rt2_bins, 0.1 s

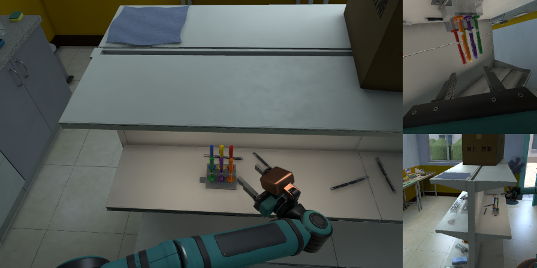R 557 -88 161, 29 96 0, -96 29 0, 60. Base. Camera 69 -292 923, 53 41 -74, 58 -82 -4

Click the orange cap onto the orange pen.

0 127 124 130 128 128 128 115 128 128 128
